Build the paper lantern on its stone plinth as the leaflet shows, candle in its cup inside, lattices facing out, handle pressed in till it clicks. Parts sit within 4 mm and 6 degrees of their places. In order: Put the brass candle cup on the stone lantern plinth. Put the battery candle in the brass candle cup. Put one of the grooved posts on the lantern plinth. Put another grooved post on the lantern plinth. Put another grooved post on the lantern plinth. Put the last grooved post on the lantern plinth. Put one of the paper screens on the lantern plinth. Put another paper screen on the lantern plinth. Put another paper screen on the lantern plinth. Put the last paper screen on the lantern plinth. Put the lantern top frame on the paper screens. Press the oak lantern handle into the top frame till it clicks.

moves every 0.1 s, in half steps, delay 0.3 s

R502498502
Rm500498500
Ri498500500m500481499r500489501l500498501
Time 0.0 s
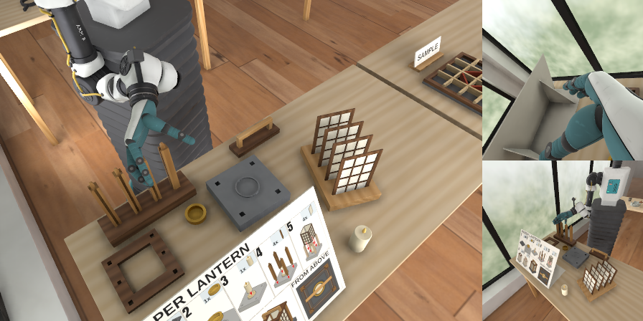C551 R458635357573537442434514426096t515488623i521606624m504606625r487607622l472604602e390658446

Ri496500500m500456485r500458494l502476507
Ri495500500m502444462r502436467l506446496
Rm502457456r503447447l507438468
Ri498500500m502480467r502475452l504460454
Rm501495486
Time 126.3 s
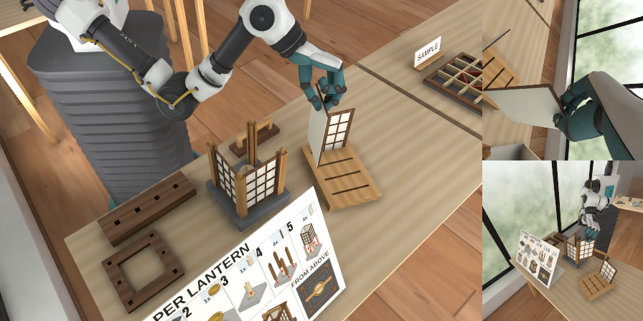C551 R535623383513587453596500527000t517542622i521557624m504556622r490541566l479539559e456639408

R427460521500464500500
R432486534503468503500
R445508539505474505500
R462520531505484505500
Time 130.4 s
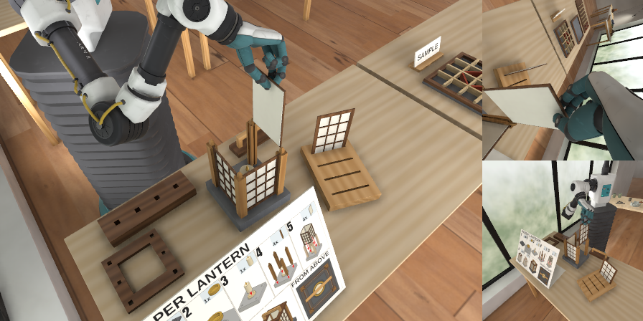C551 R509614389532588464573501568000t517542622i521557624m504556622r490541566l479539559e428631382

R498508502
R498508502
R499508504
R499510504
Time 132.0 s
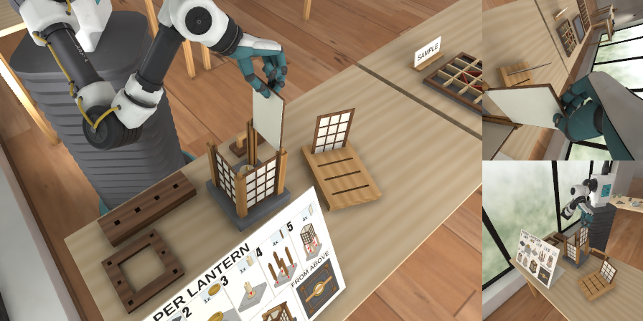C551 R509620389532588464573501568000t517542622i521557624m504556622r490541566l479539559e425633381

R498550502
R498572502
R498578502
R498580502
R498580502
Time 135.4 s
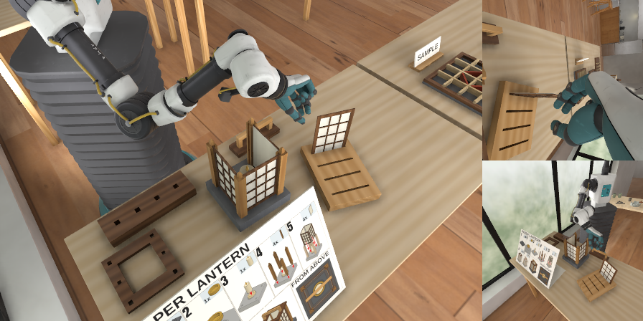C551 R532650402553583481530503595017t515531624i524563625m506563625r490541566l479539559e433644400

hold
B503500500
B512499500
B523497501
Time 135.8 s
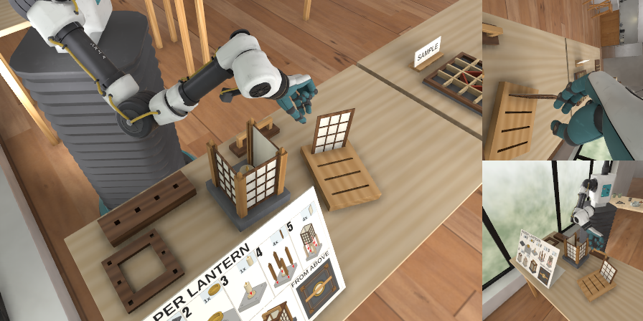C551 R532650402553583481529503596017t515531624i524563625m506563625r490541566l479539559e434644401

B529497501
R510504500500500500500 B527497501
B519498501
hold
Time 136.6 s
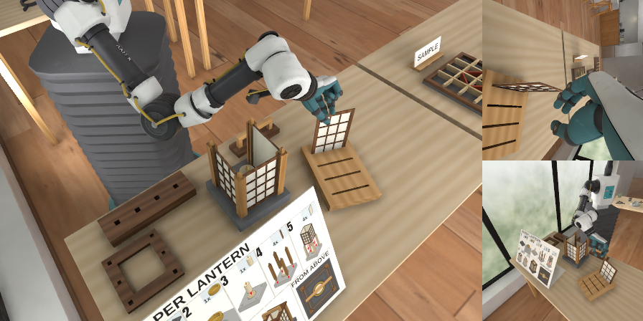C551 R546651401553583481529503596017t515531624i524563625m506563625r490541566l479539559e446644399

hold
hold
hold
hold
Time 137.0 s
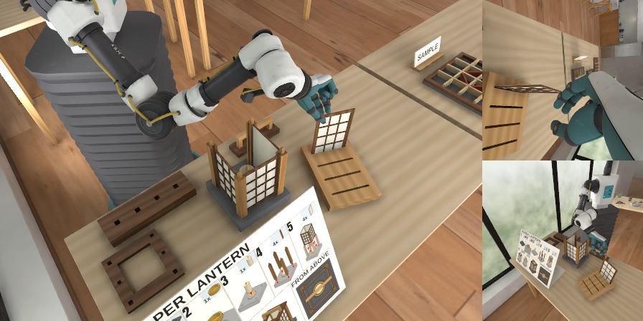C551 R544650401553583481529503596017t515531624i524563625m506563625r490541566l479539559e446644400

hold
hold
R506500509500492498500
R515504519499484496500
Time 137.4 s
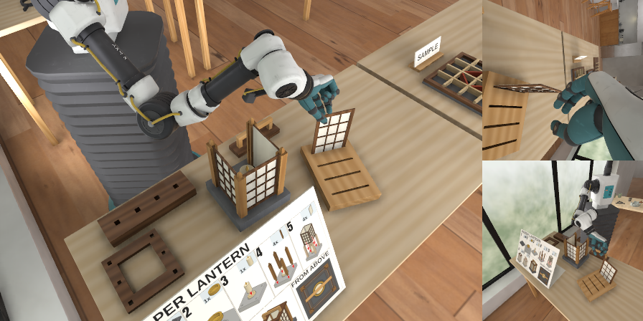C551 R545650401553582481529503596017t515531624i524563625m506563625r490541566l479539559e446644400

R523506530499476494500
R528508535497470495500
R533508538496466493500
R533508538498464492500
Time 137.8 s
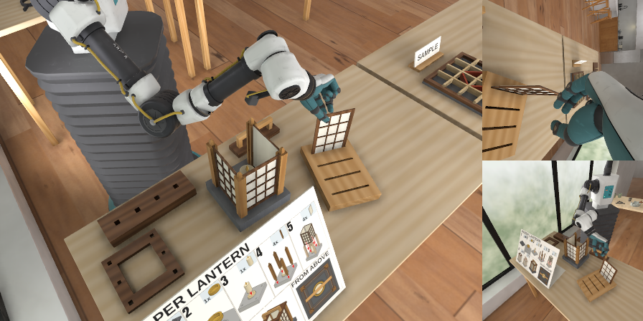C551 R547651403556582485522503597017t515531624i524563625m506563625r490541566l479539559e447644401

R533508538500464490500
R531508538500464490500
R527508537500468492500
R524510534500472492500
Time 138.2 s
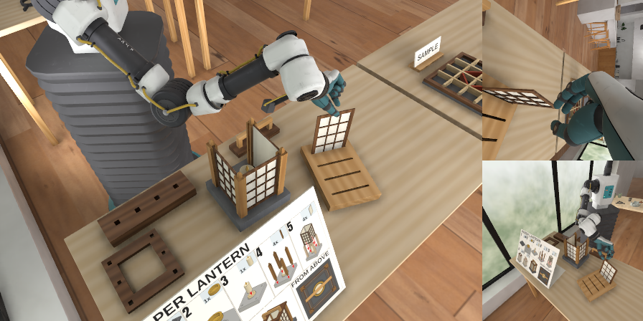C551 R554653411562579497500504600017t515531624i524563625m506563625r490541566l479539559e454640406

R516516525501478494500
R508522517499486496500
R502514508
R499504504500498500500
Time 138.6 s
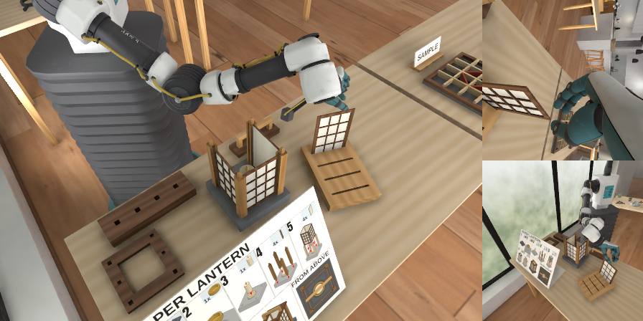C551 R560656418566575510479505598017t515531624i524563625m506563625r490541566l479539559e462634411

hold
hold
hold
R498516500
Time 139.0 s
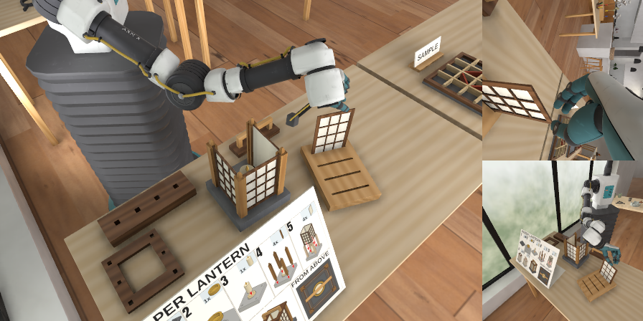C551 R561659419566574514475505597017t515531624i524563625m506563625r490541566l479539559e463632412

R498534500
R498546500
R498536500
R497520503
R497506503
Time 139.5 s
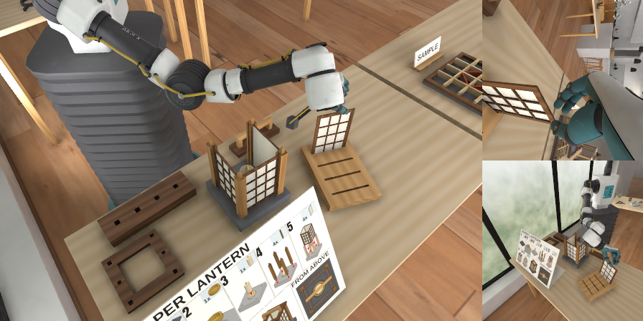C551 R561662419565574514474505597017t515531624i524563625m506563625r490541566l479539559e463633413

R497496503498500498500
hold
hold
hold
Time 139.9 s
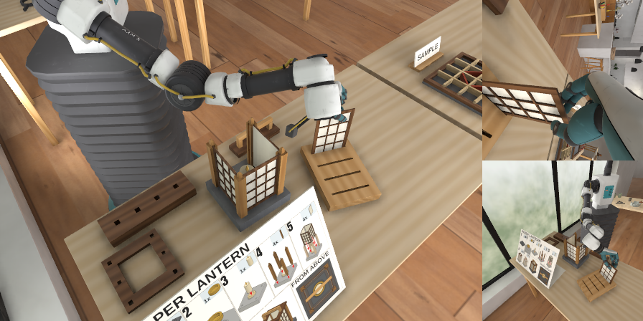C551 R561667419565574514475504597017t515531624i524563625m506563625r490541566l479539559e463634413

Rt501508499i498493498m499493497
Rt501511498
Rt501511498i498493498
Rt502511497i499493498m499494497
Rt502512496i499493498m499494497
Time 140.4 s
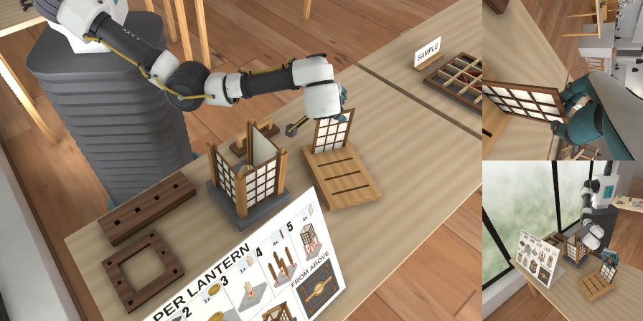C551 R561667419566574513475506597015t515532624i524562625m506562624r490541566l479539559e463634413

R498496502t502513495i499494497
Rm500494497
hold
hold
R497472503i499494498
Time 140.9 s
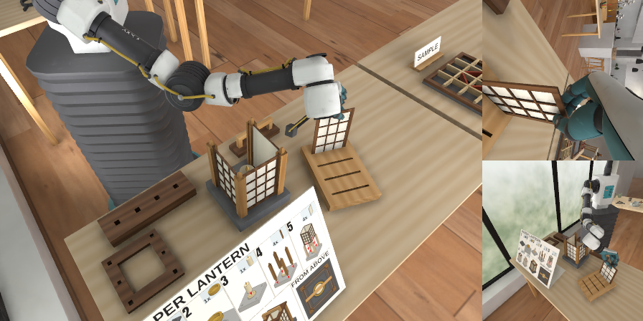C551 R561667419566574513475506597000t516541623i522556623m504556622r490541566l479539559e463634413

R497452503500502500500
R500440498500508500500
R502452491500514500500
R504456483500524500500
R505462478500532500500
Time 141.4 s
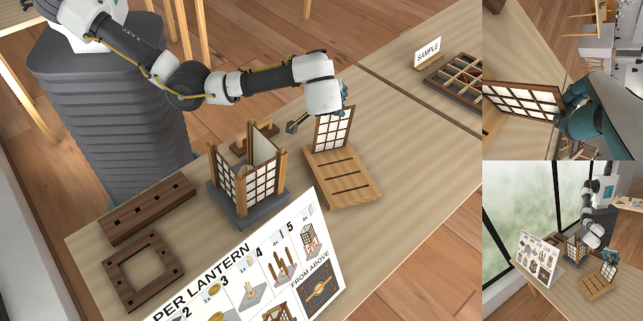C551 R561663419566574513475506597000t516541623i521556623m504556622r490541566l479539559e463633413

R507462476500540500500
R506464474500542500500
R505464474500542500500
R503462475500542500500
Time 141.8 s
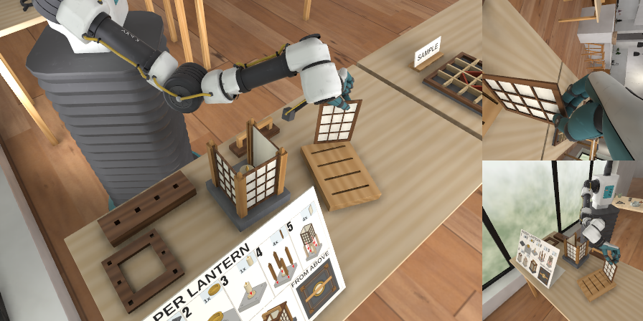C551 R562655415567574503489505599000t517541623i521557624m505555621r490541566l479539559e462634412

R501462475500540500500
R501460475498540500500
R499460476498540500500
R497458476498542498500
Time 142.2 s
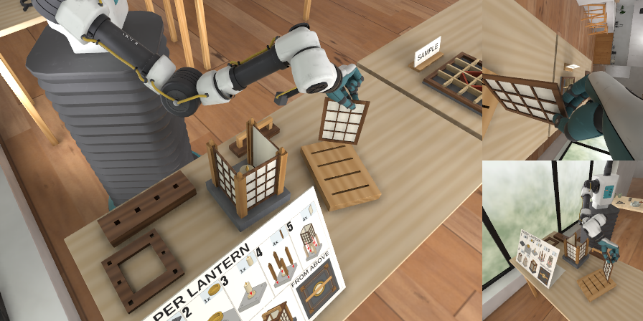C551 R563649409565575485517505598000t517541623i521557624m505555621r490541566l479539559e459638412

R492458475500542498500
R490458476500542500500
R490456474498540500500
R490454476498542500500
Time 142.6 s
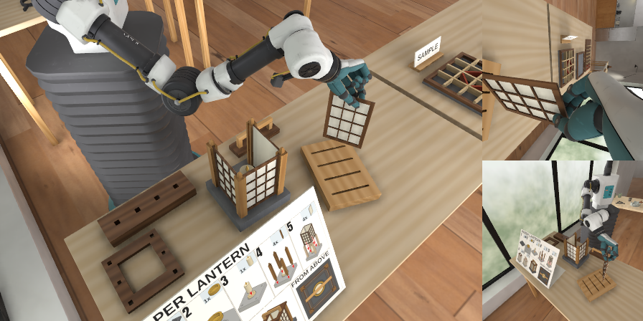C551 R563642403558575468543506590000t517541623i521557624m505555621r490541566l479539559e460639414

R490454476498540500500
R488454476500540500500
R486454474498540500500
R486454474498542500500
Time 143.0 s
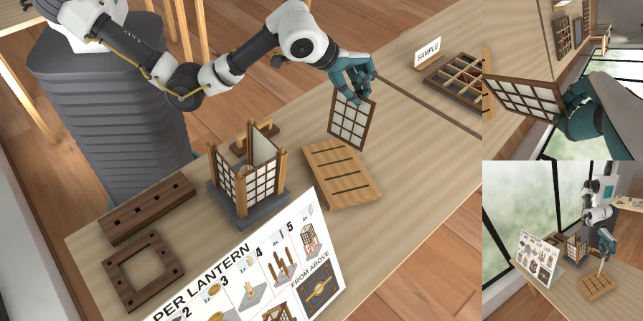C551 R561634397547575453566506575000t517541623i521557624m505555621r490541566l479539559e461638418

R489456478498538500500
R491460479500536500500
R492468483500528500500
R492476490500520500500
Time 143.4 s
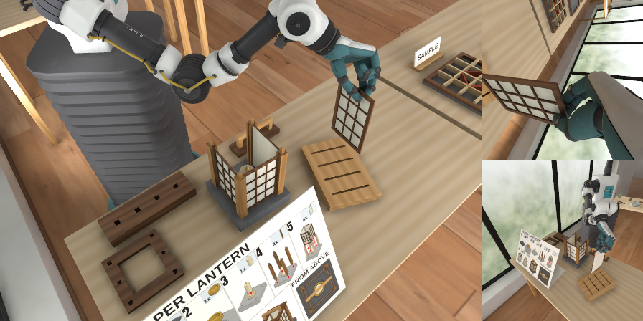C551 R558626391532575442584506554000t517541623i521557624m505555621r490541566l479539559e465634422

R495484495498510500500
R496492501498504500500
hold
hold
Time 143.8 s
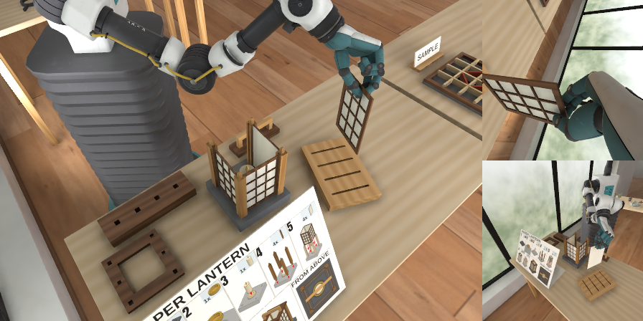C551 R557620387520575437593506536000t517541623i521557624m505555621r490541566l479539559e468630425

hold
B497502500
B488506500
B475513500
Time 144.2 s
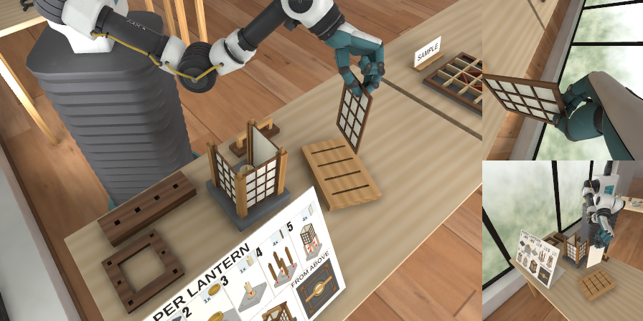C551 R557619387518574436594507534000t517541623i521557624m505555621r490541566l479539559e469630425

B462521500
B452527499
B446530499
B444530499
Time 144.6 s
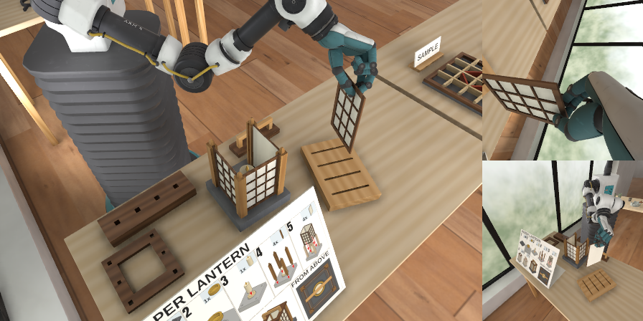C551 R552620390518575436594507534000t517541623i521557624m505555621r490541566l479539559e464630428

B446529500
R507504494 B451527500
B460522500
B471516499
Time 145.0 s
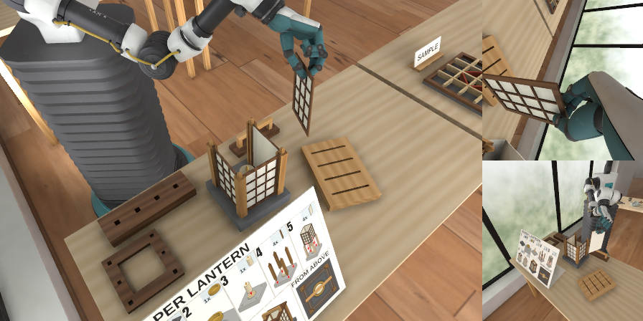C551 R527619403518574436594507534000t517541623i521557624m505555621r490541566l479539559e443630439

B485508500
hold
hold
hold
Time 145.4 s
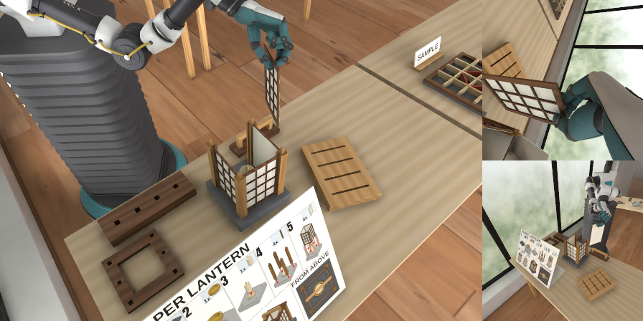C551 R512619410518574436594506534000t517541623i521557624m505555621r490541566l479539559e426629447

hold
hold
hold
hold
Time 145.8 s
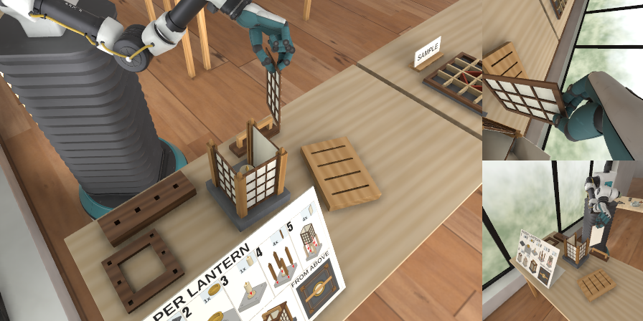C551 R514620409518575436594507534000t517541623i521557624m505555621r490541566l479539559e425629448

hold
hold
hold
R496494501500502500500
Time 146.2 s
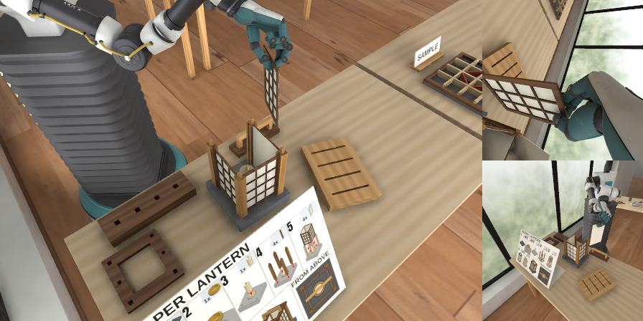C551 R512619410518574436594507534000t517541623i521557624m505555621r490541566l479539559e425630448

R493486497500508500500
R490478492500518500500
R485468487502528500500
R482462482502536502500
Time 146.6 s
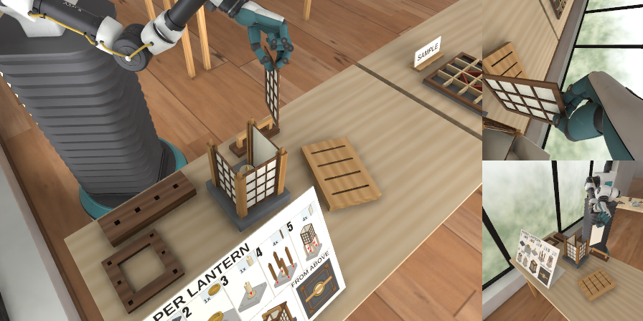C551 R513619410517574436594507533000t517541623i521557624m505555621r490541566l479539559e425630448

R479460478502538502500
R476460477500540502500
R472466477500542502500
R471470480502542500500
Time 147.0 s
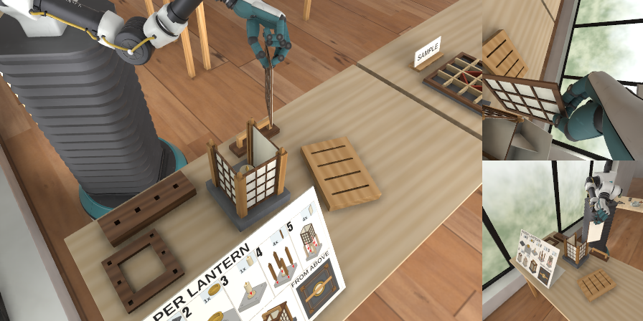C551 R510614406504575434599507515000t517541623i521557624m505555621r490541566l479539559e427626449

R465478481502542500500
R463484480502540500500
R460488478500542502500
R460490478500542502500
